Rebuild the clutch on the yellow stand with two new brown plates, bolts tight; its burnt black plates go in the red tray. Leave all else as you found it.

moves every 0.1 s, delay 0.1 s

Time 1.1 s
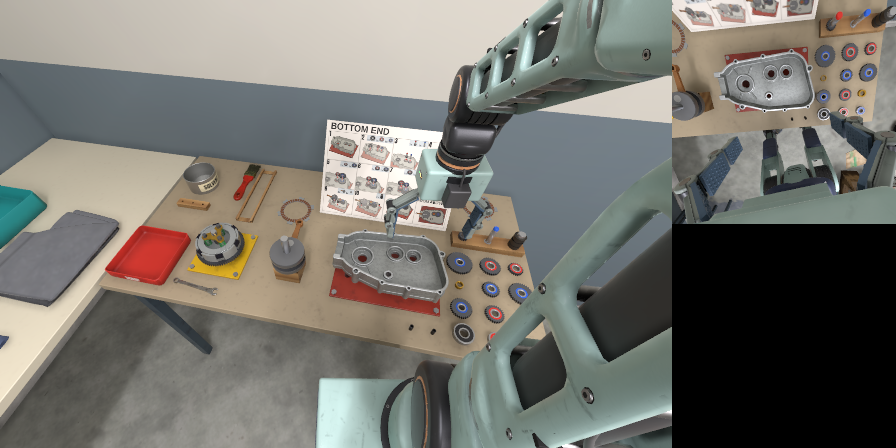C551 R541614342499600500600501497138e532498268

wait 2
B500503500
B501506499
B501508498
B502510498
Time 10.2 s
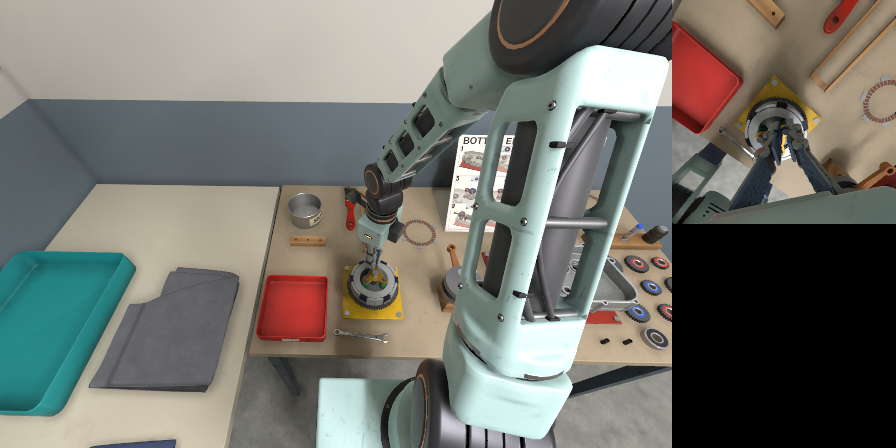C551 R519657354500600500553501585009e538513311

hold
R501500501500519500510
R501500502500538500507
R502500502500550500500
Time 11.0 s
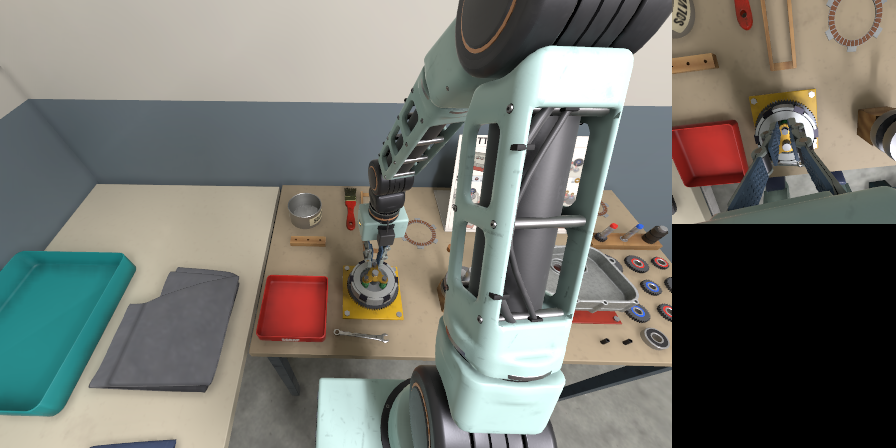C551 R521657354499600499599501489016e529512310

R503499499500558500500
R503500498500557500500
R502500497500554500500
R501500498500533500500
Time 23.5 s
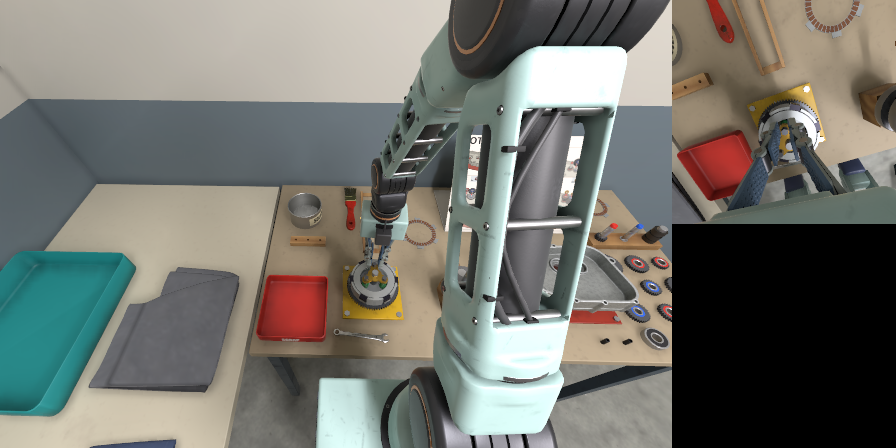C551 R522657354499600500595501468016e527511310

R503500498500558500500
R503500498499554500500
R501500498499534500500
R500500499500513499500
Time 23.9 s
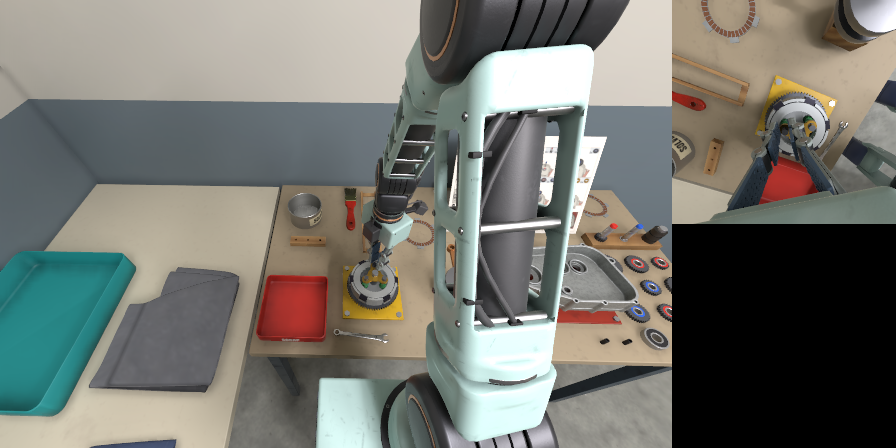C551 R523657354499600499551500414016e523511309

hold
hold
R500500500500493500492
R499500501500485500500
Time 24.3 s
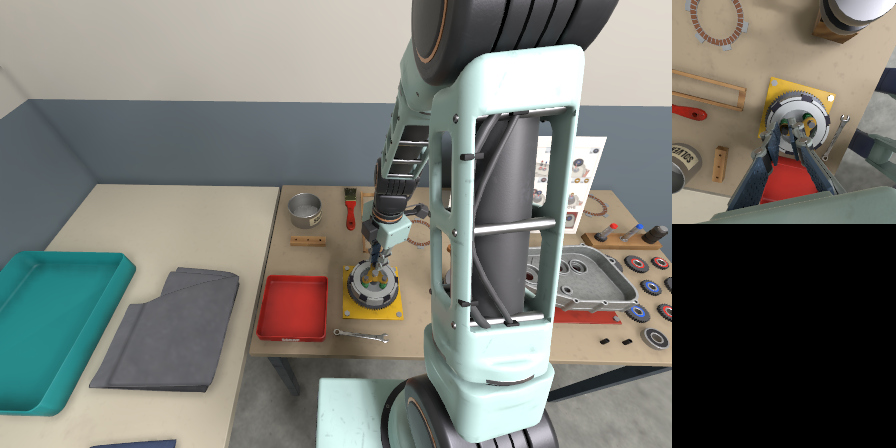C551 R523657354500600500548500412016e521511309

R499500502500470500500
R499500502500455500500
R498500502500448500497
R497500501500445500497
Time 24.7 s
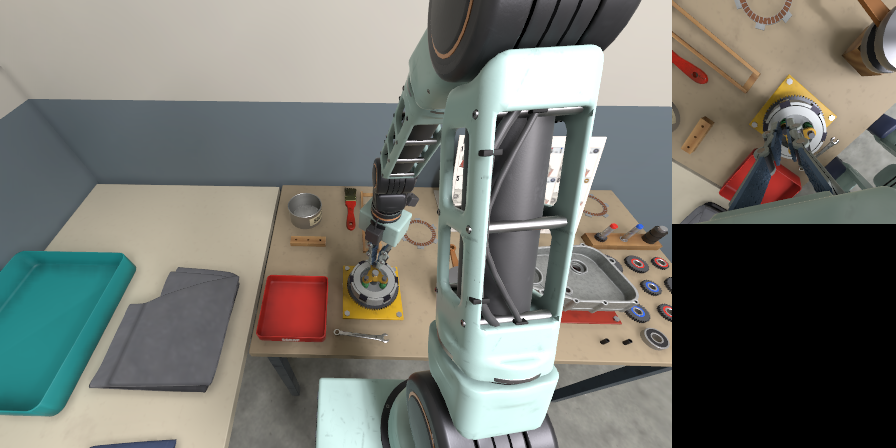C551 R522657354500600500585500448010e525511309

R497500500500444500497
R497500500500444501500
R497500499500444501500
R497500498500445500500
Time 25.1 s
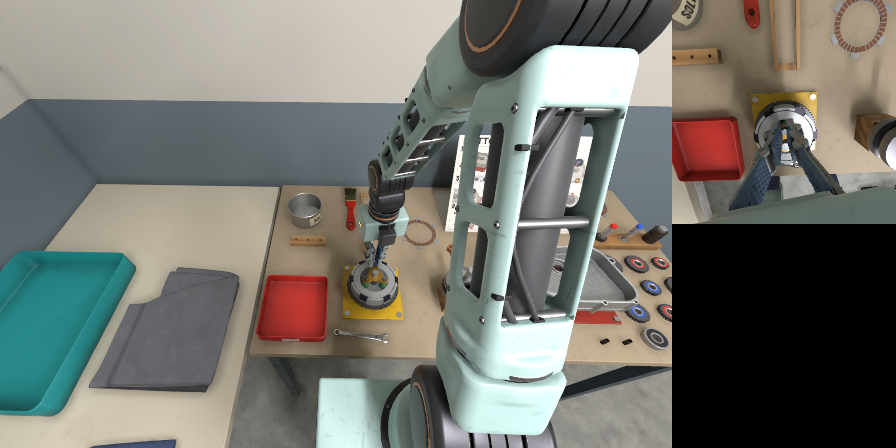C551 R521657354499600500596501529009e531512310

R497500498500449500500
R498500498500457500500
R499500499500475500500
R500500499500491500500
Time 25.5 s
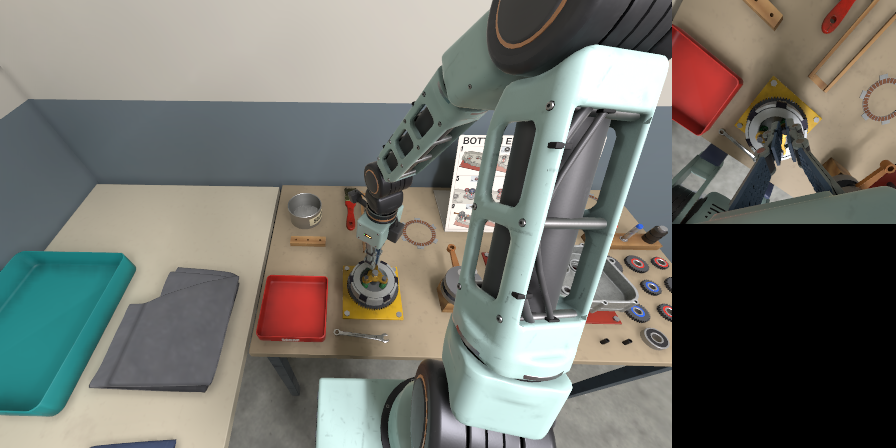C551 R519657354500600500555500584009e537512311

R500500500
hold
R500500500499503500507
R501500501499519500500
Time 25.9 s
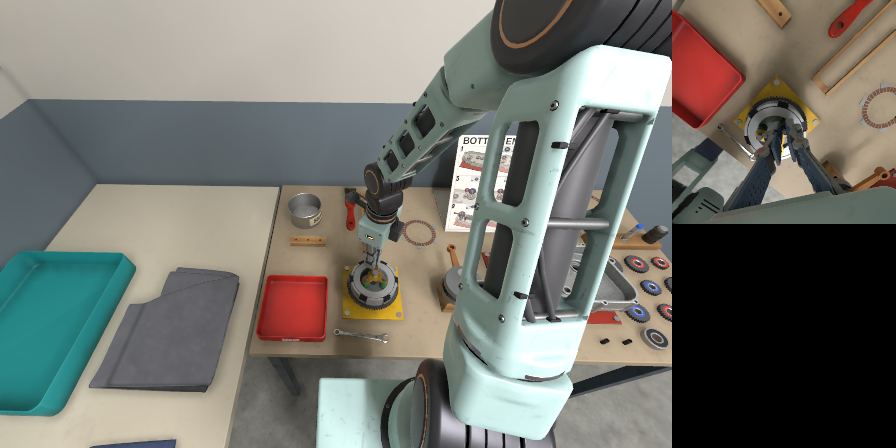C551 R519657354499600500553500585009e538512311

R502500502500537500500
R502500502501548500500
R503500502500555500500
R503500501500558500500
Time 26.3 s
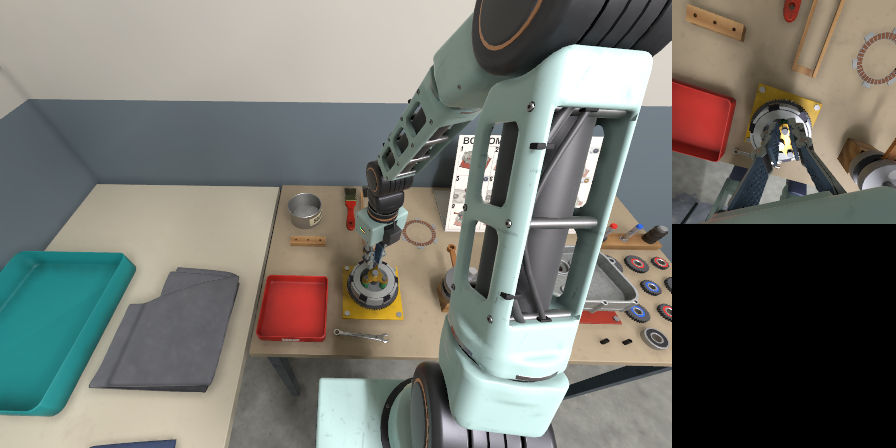C551 R520657354499600500591501542016e534512311

R503499501500558500500
R503499499500559500500
R504500499500558500500
R504500498500559500500
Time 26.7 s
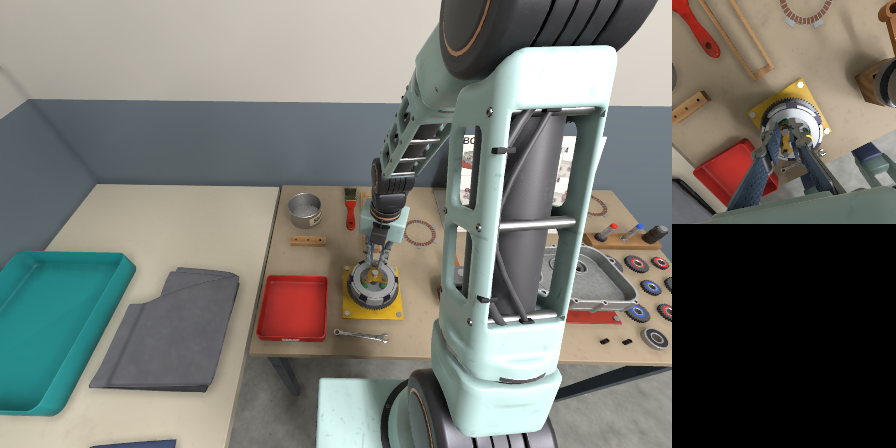C551 R522657354499600499590501457016e527511310

R502500497500554500500
R501500498500533500500
hold
R501500500500501500500
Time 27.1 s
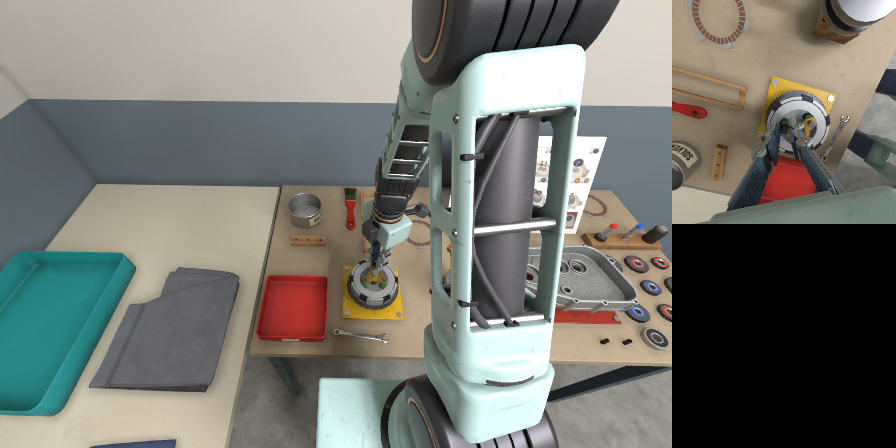C551 R523657354499600500547500412016e521511309

R500500500
R499500500500499500492
R499500500500494500500
R500500501500486500500
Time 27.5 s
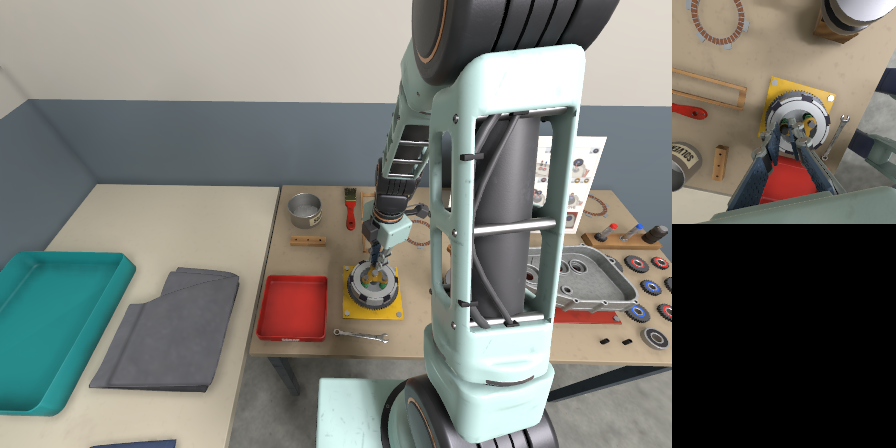C551 R523657354499600500549500413013e521511309

R499500501500470500500
R499500502500455500497
R498500502500447500500
R497500501500446500500e518501502
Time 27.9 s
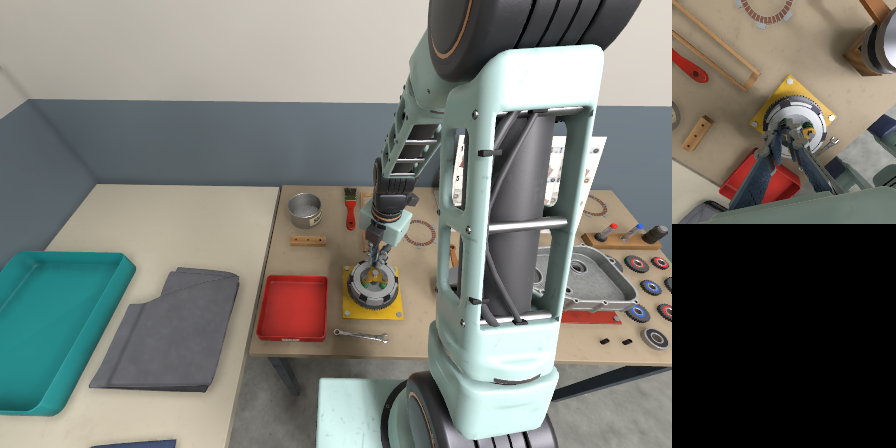C551 R522657354499600499585501448009e525511309

R497500501500444500500
R497500500500445500500
R497500499500445500500
R497500499500445500500
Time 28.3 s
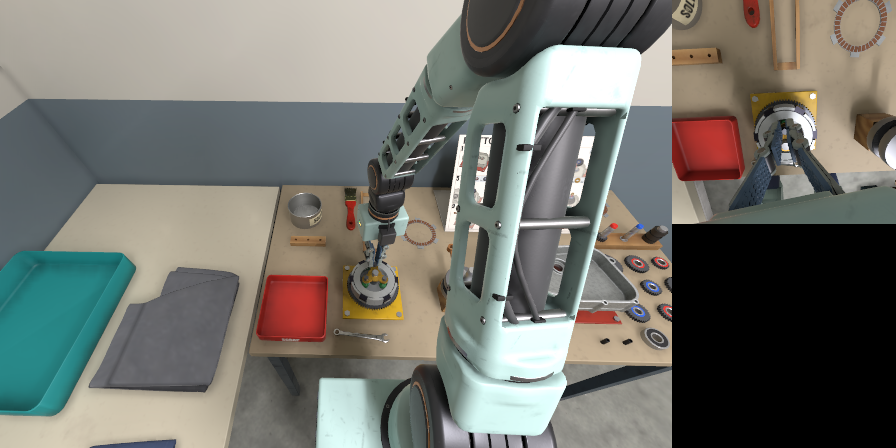C551 R520657354500600499592500538009e533512310

R497500498500449501500
R498500498500457501500
R499500499500474500500
R499500500500491500500
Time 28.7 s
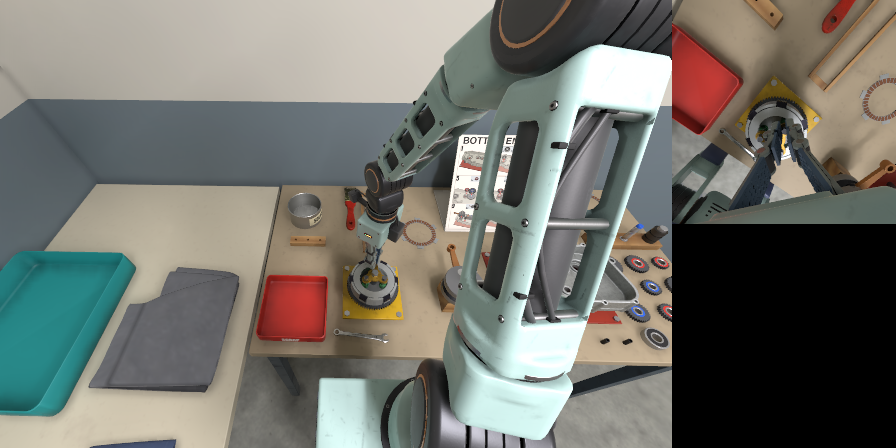C551 R520657354500600500553500585009e538512311

hold
hold
R500500501500519500507
R501500502500539500500
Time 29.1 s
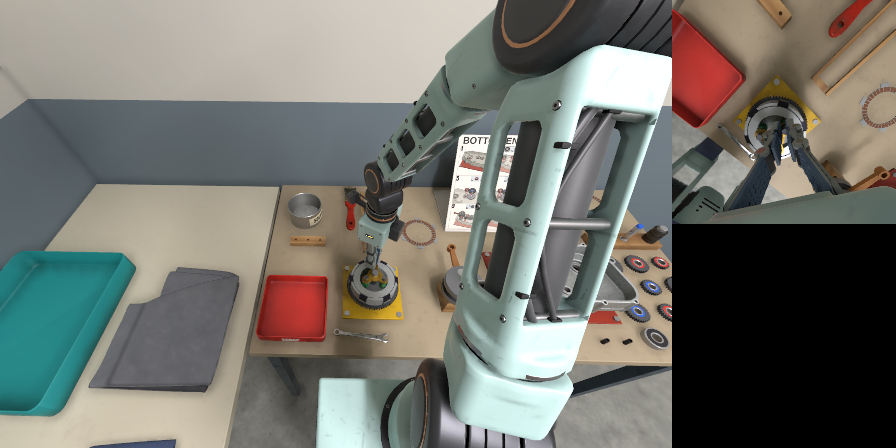C551 R520657354500600500561501579009e537512311

R502500502500550500500
R504500501500555500500
R504500501500557500500
R504500501500558500500
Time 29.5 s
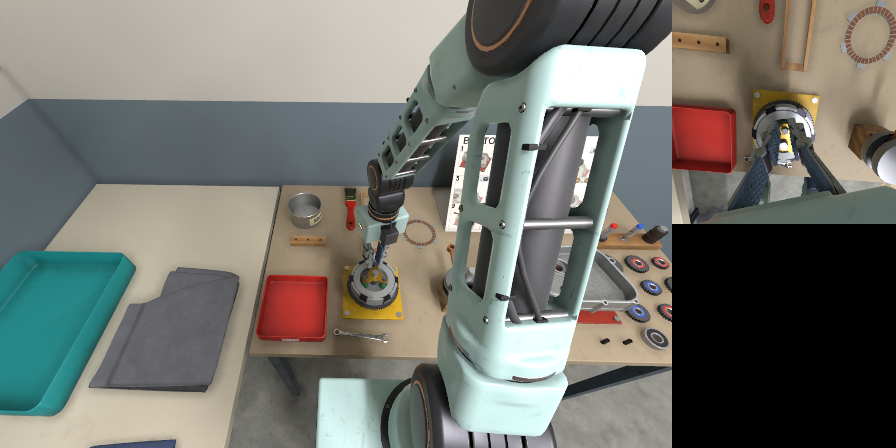C551 R521657354499600499599501511016e531512310

R503500500500558500500
R503500499500559500500
R503500498500558500500
R503499497500553500500
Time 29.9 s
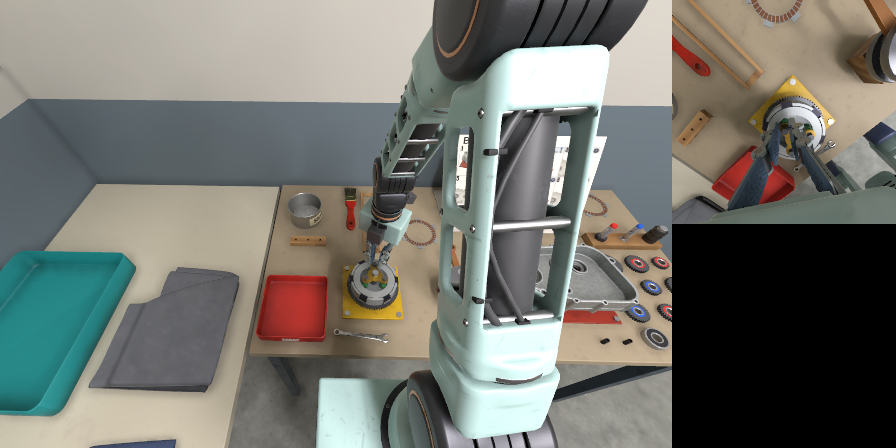C551 R522657354499600499579500438016e526511310

R501499498500534500500
R500500499
hold
hold
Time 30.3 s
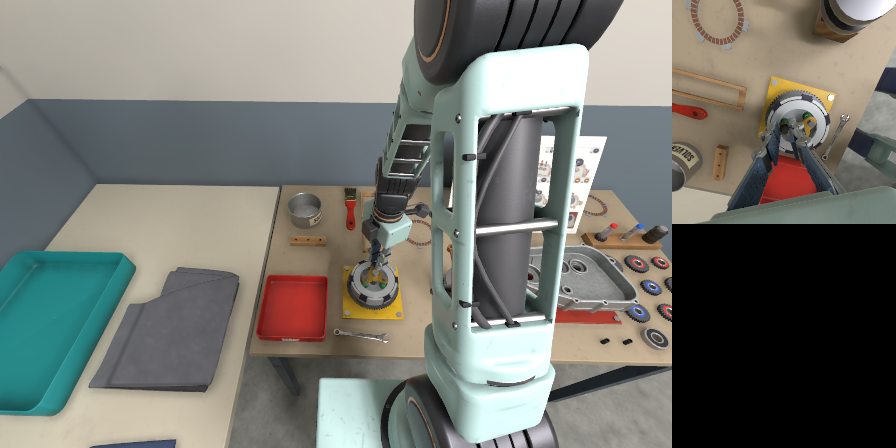C551 R523657354499600500548500412016e522511309

R500500500500494500492
R500500501500486500500
R499500502500470500500
R498500502500455499496
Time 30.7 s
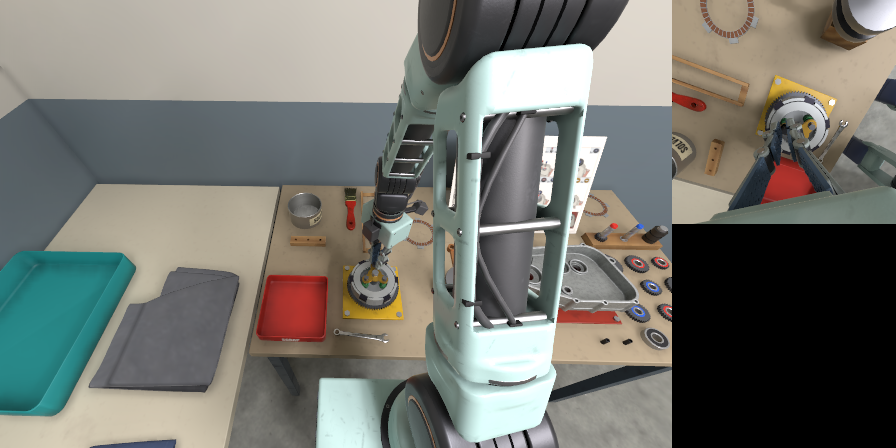C551 R522657354499600499567500426010e524511309

R497500502500447500500
R497500501500445500500
R497500501500445500500
R497500500500444500500
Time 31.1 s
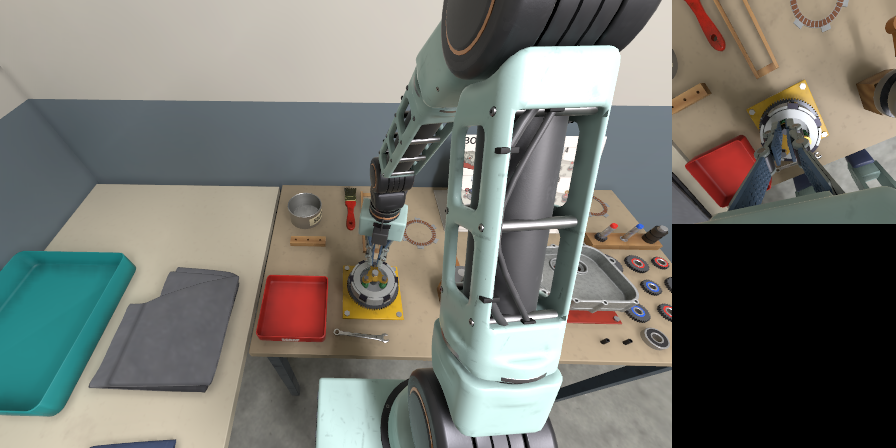C551 R521657354500600499599500487009e528511310

R497500499500445501500
R497500499500446501500
R497500498500449500500
R498500498500457500500e517502502
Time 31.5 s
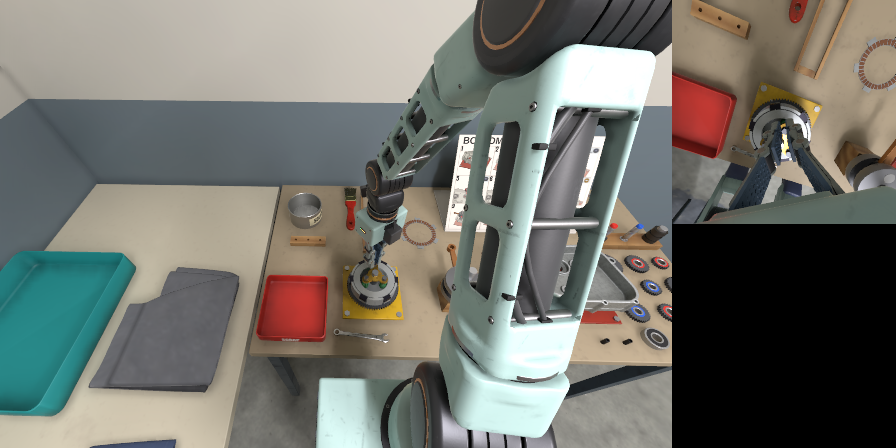C551 R520657354500600500577500564009e534512310

R499500499500474501500
R500500500500491501500
hold
hold
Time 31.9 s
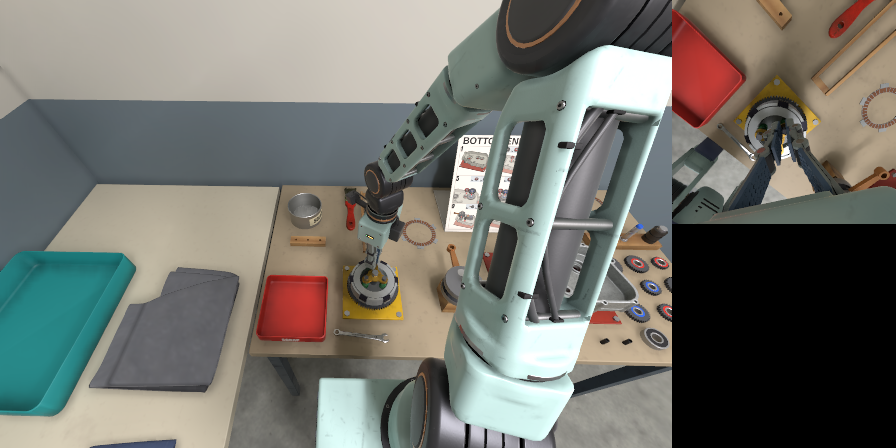C551 R520657354499600500552500586009e539512311

R500500501500519500507
R501500502500539500500
R502500502500550500500
R504500501500555500500
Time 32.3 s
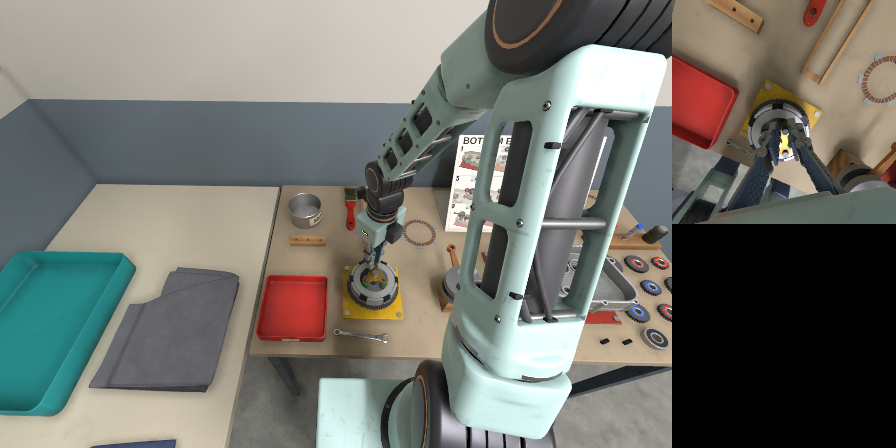C551 R520657354499600500580501560016e537512310

R504500501500557500500
R503500501500558500500
R503500500500559500500
R503500499500558500500
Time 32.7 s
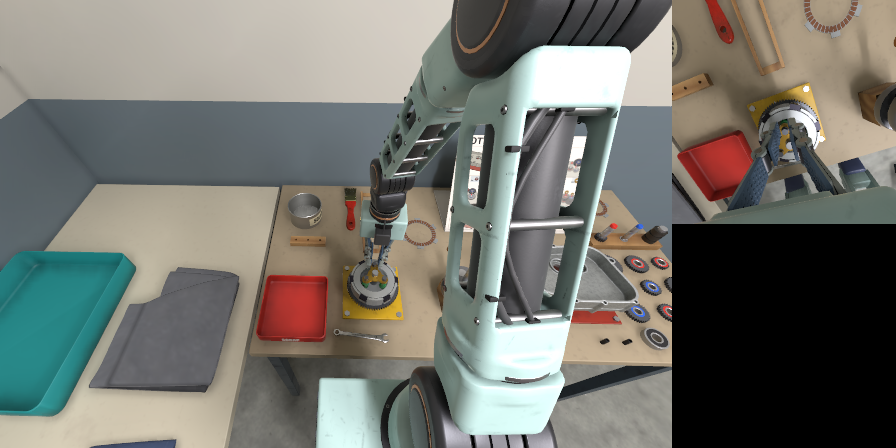C551 R521657355499600500598501478016e530511310

R503500497500558500500
R503500497500554500500
R502500498500533500500
R501500499500512500500
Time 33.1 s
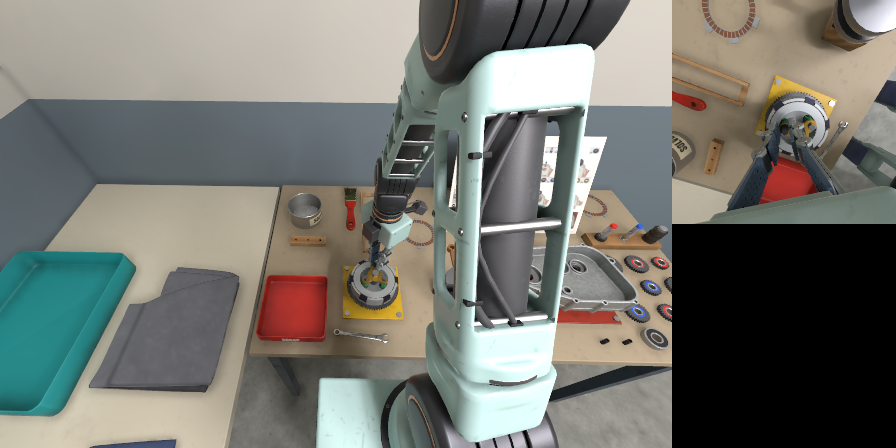C551 R523657354499600500551500414016e523511309

R500500500
R500500500500500500500
R499500500500499500492
R500500500500494500500
R500500501500486500500
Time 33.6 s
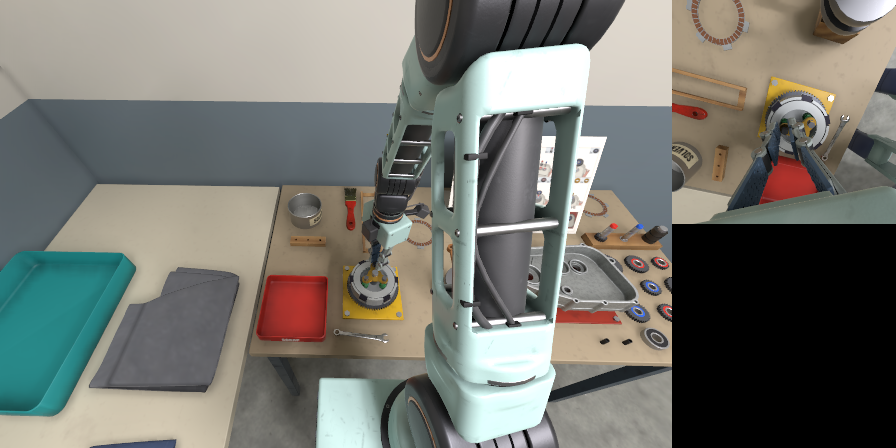C551 R523657354499600500549500413014e522511309

R499500501500470500500
R498500502500455500497
R497500502500447500497
R497500501500446500500
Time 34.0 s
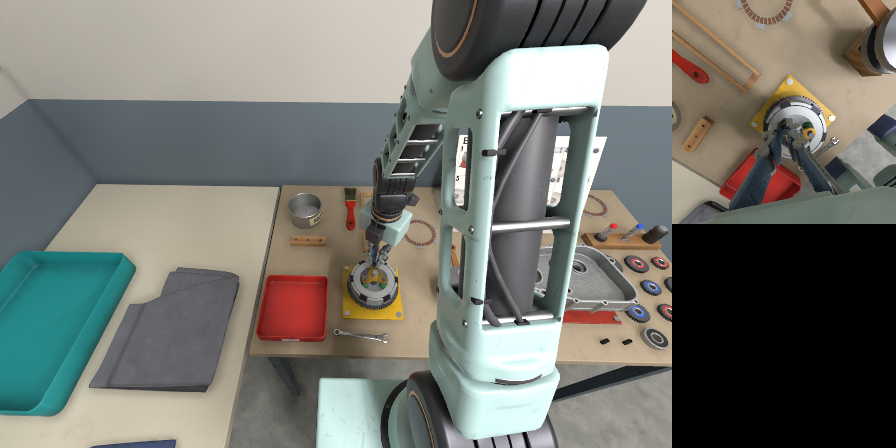C551 R522657354499600500585501448009e525511309

R497500500500445500500
R497500500500444500500
R497500499500444500500
R497500498500446500500
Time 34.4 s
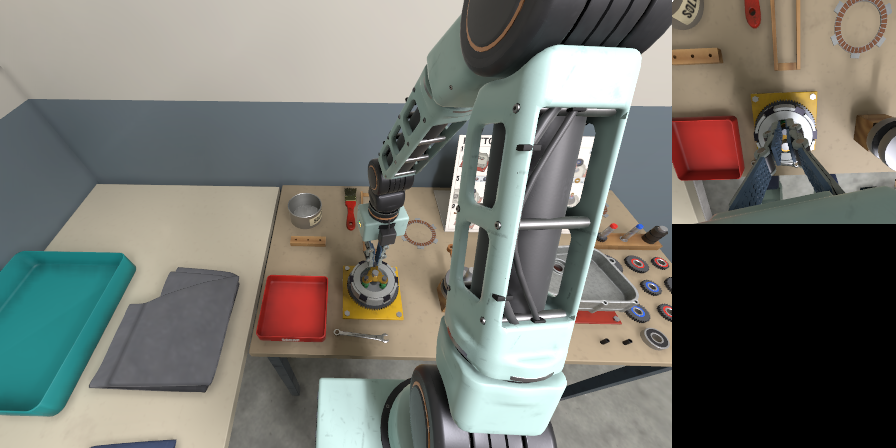C551 R521657354500600500596501529009e532512310

R498500498500450500500
R498500498500457500500
R499500499500475500500
hold
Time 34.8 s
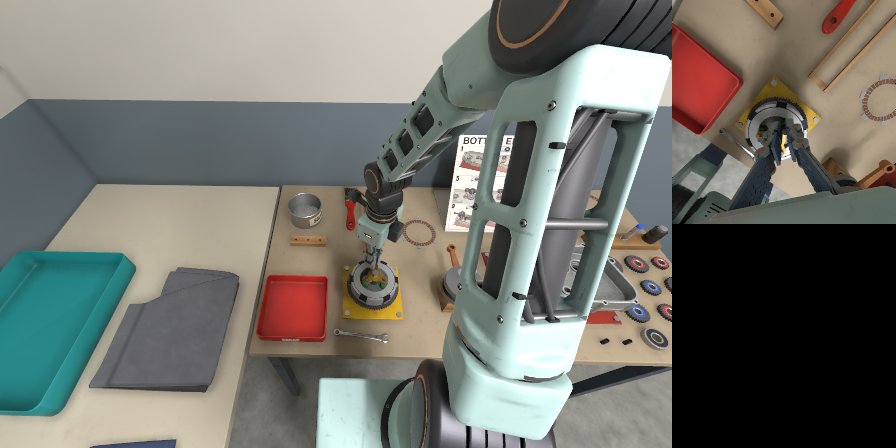C551 R519657354500600500555500584009e537512311

R500500500500499500500
hold
R500500500500503500507
R501500501500519501500
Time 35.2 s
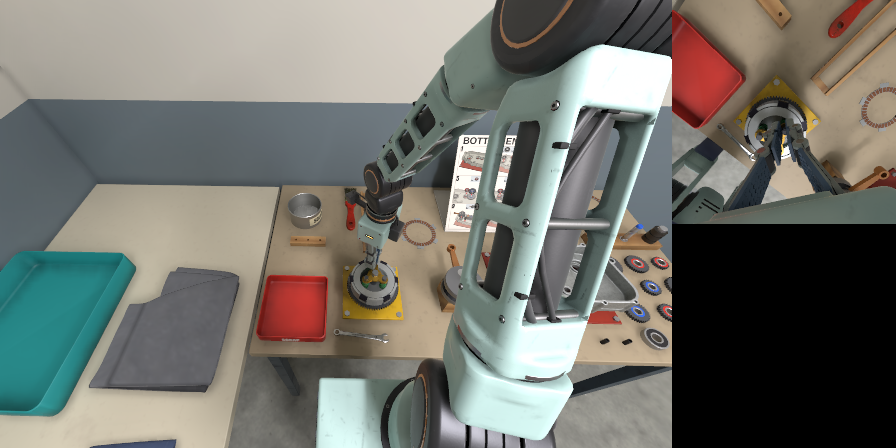C551 R520657354500600500554500584011e538512311

R502500502500537501500
R502500502499549500500
R502500502499556500500
R503500501500557500500
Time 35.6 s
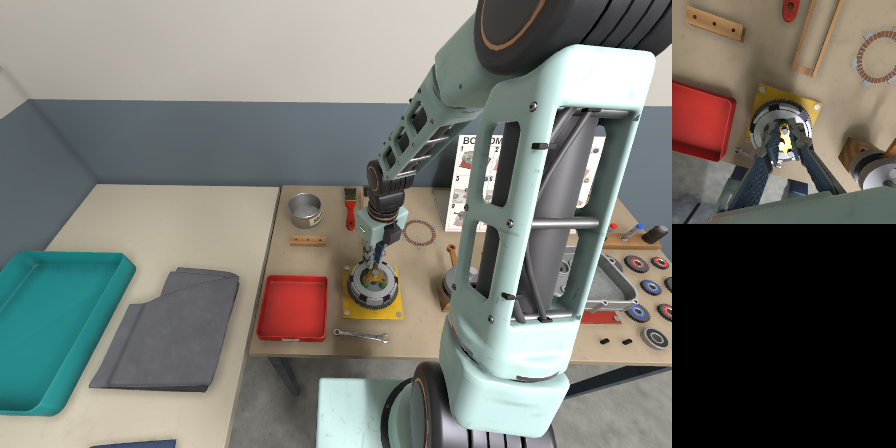C551 R520657354499600499591501542016e534512310

R504499500500558500500
R504499500500557500500
R503500499500558500500
R503500498500558499500
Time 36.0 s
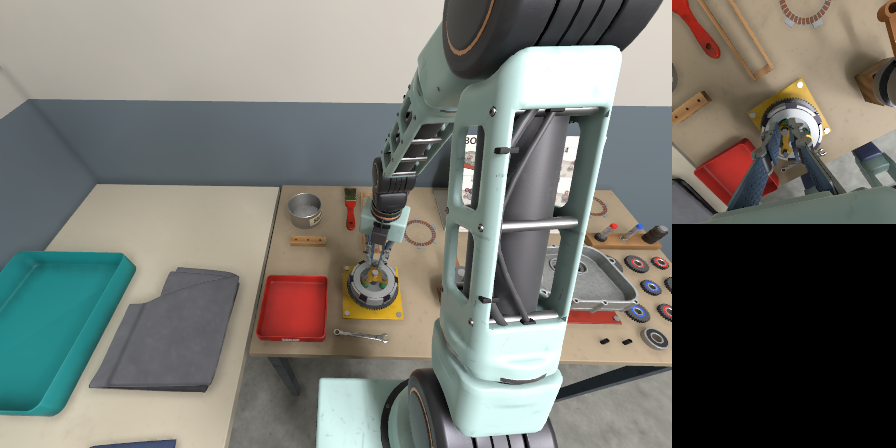C551 R522657354499600500591501458016e528511310

R503500497500555499500
R501500498500534500500
hold
R501500500500501500500
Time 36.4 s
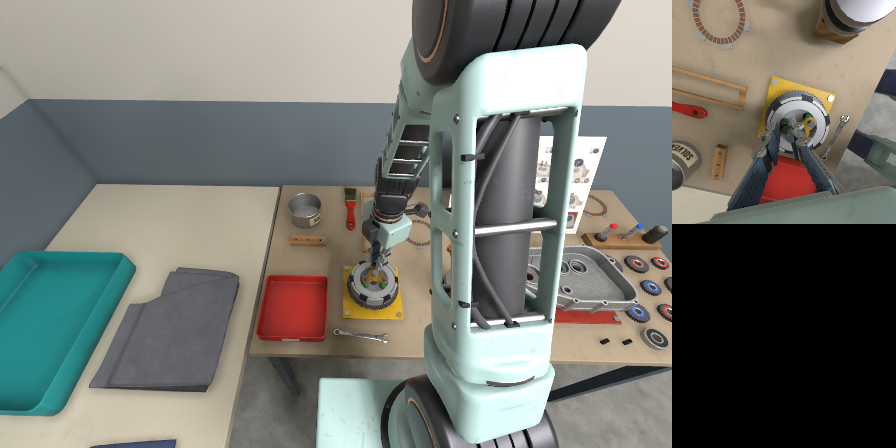C551 R523657354499600500547500412016e521511308

hold
R500500500500499500492
R499500500500494500500
R499500501500486500500
R499500501500470500497
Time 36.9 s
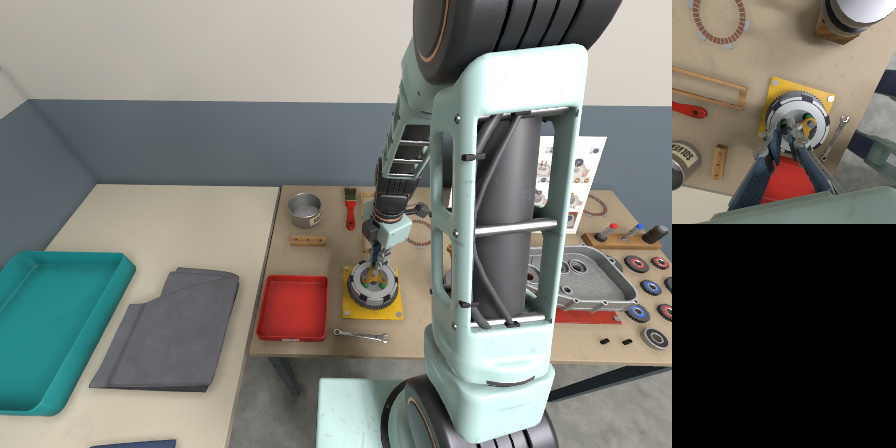C551 R523657354499600500551500414010e522511308

R498500502500455500500
R497500502500448500500
R497500501500446500500
R497500500500444500500
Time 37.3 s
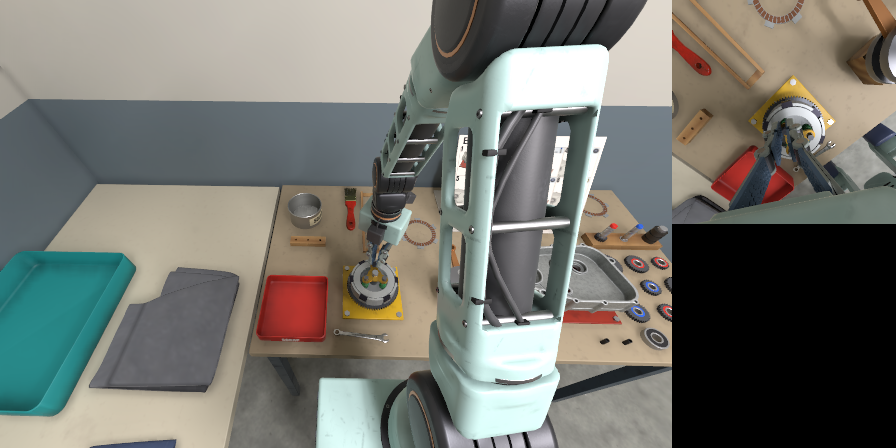C551 R522657354499600500590500457009e526511309

R497500500500444500500
R497500499500444500500e520502502
R497500498500446500500
R498500498500450500500
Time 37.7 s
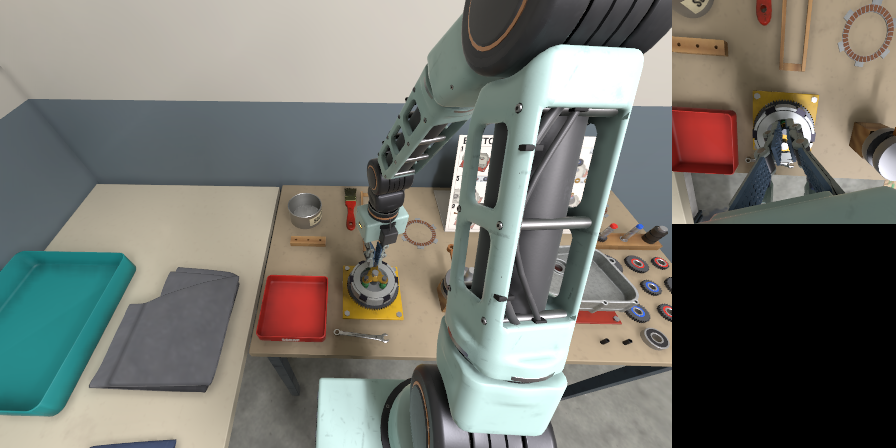C551 R520657354500600500592500539009e533512310

R498501498500457500500
R499501499500474501500
R500501500499491501500
R500501500
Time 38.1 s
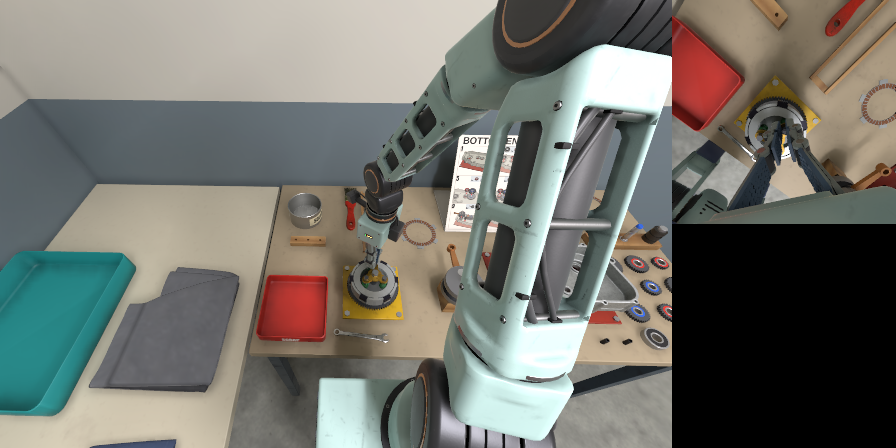C551 R519656354499600500553500585009e538512310

R500501500500500500500
hold
R500501500500504500507
R501501501500520500500
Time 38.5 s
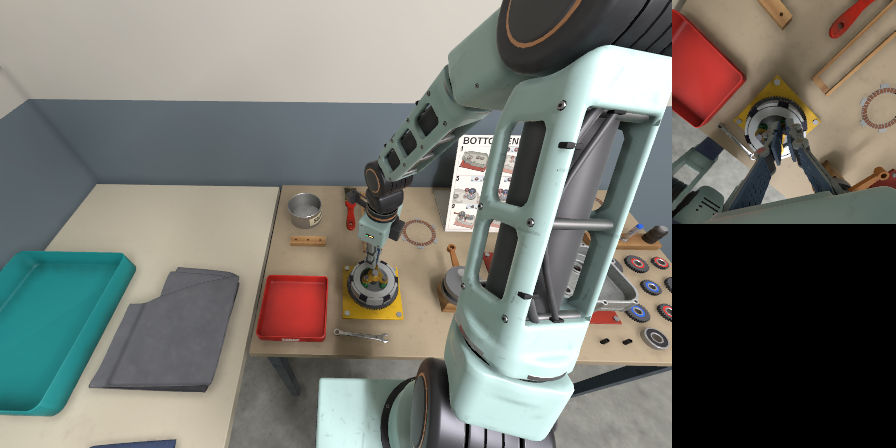C551 R519656354499600500552501585009e539512311

R502500502500537500500
R502499502500549500500
R503500501500556500500
R503500501500558500500
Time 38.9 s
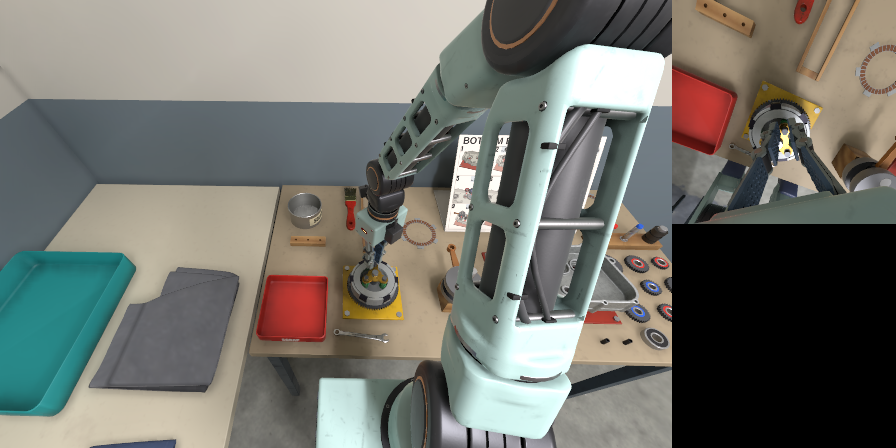C551 R520657354499600499585501552016e535512310

R503500501500558500500
R503499500500558500500
R503499499500558500500
R503500498500558500500
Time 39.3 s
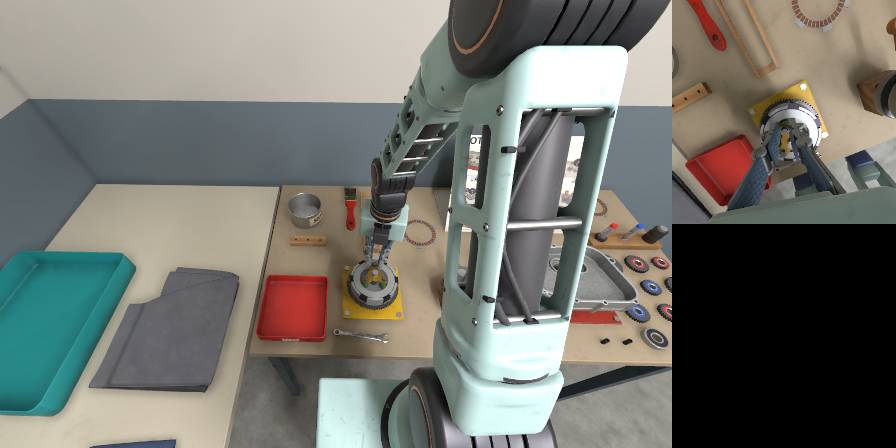C551 R522656354499600500590501457016e526511309

R503501498500553500500
R502500498500533500500
hold
hold
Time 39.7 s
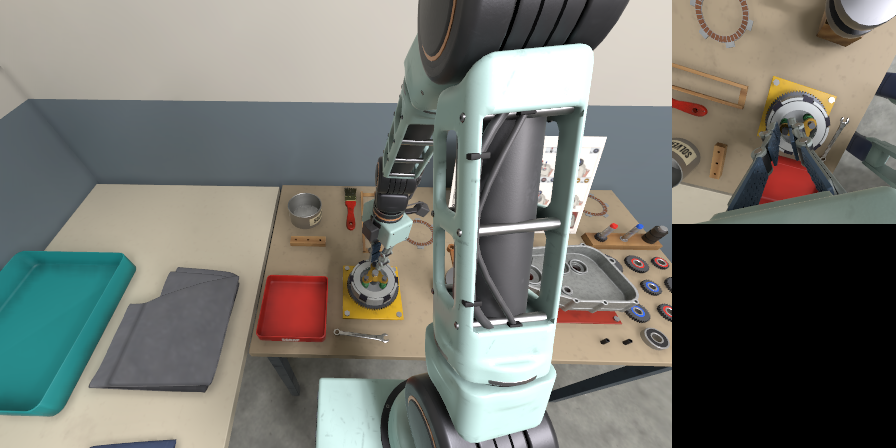C551 R523657354499600500549500413016e522511308

hold
R499500500500494500492
R499500501500486500500
R499500502500470500500
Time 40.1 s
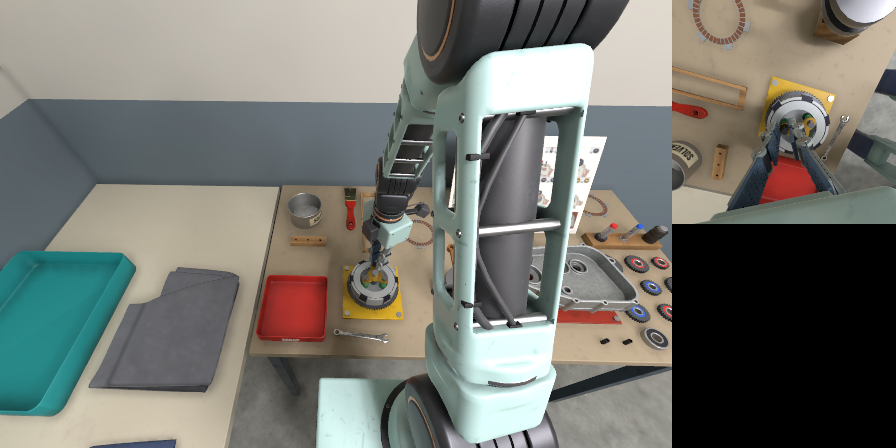C551 R523656354499600500553501415013e523511308

R498501502500455499500
R497501502500447500497
R497501501500445500500
R497501500500445500500
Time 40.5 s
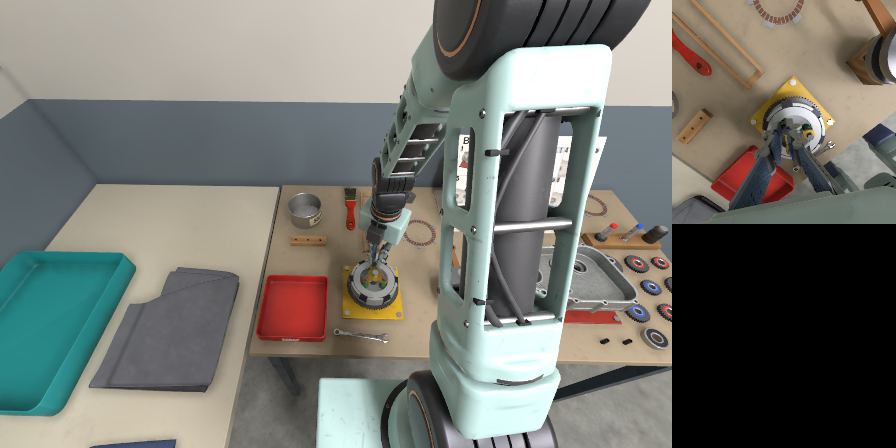C551 R522656354499600500594501467009e528511309

R497501500500444500500
R497501499500445500500
R497501498500445500500
R498501498500450500500
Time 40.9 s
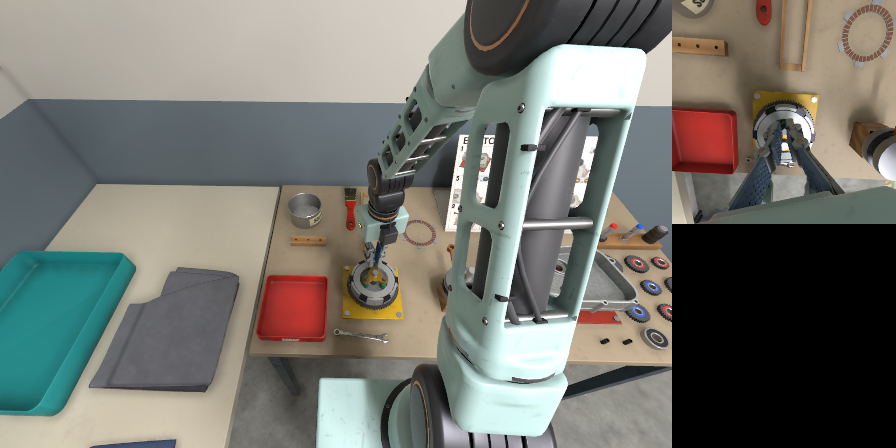C551 R520656354500600500592500539009e533511310

R498501498500456500500
R499501499500474500500
hold
R500501500499499501500
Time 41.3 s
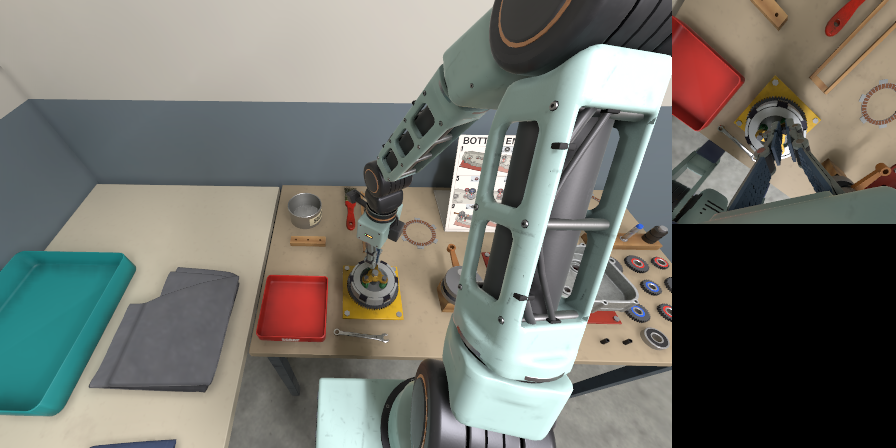C551 R519656354500600500552500585009e538512310

hold
R500501500500501500500
hold
hold
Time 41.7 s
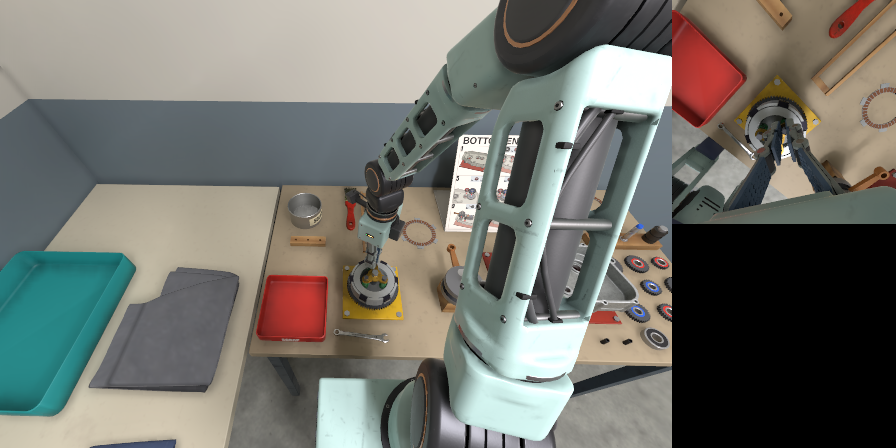C551 R519656354499600500552501585009e538512310

R501501501500519500507
R502501502500539500500
R502501502500550500500
R503500502500556500500
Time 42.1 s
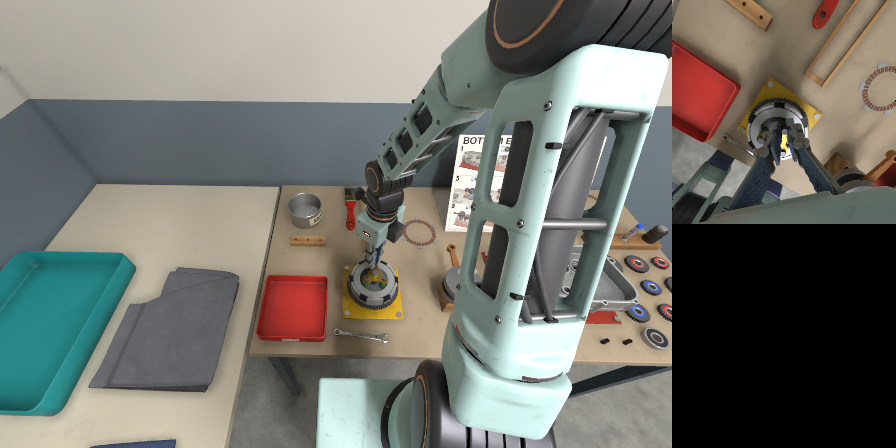C551 R520657354499600500573501568015e536512310

R503499501500558500500
R504499500500558500500
R504500500500558500500
R503500499500558500500
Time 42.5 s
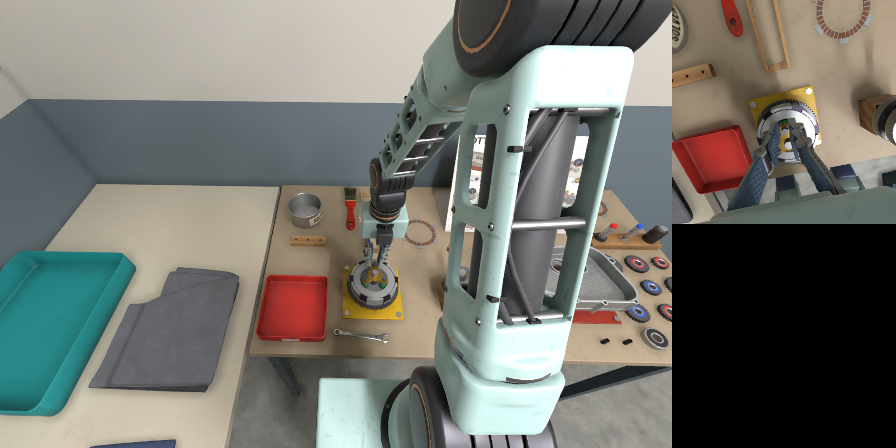C551 R521656354499600499599501488016e529511310

R503500498500557500500
R502500497500554500500
R501500498500534500500
R501500500500512500500
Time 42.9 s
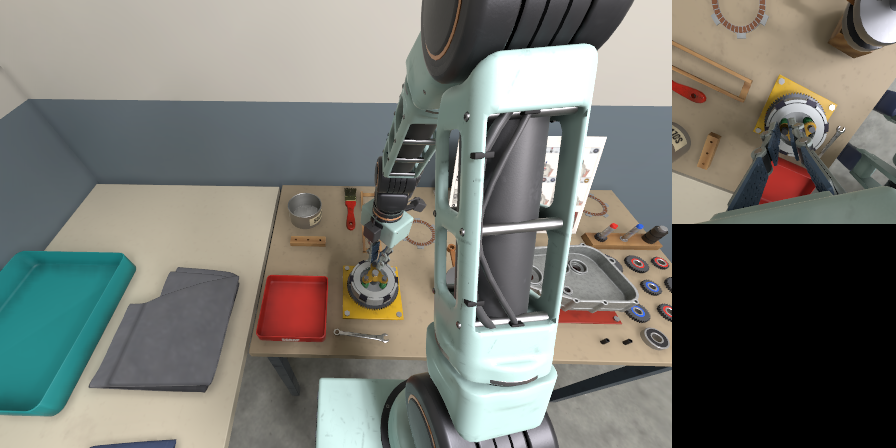C551 R523657354499600500551500414016e522511308

R501500500
hold
R499500500500498500492
R499500501500494500500
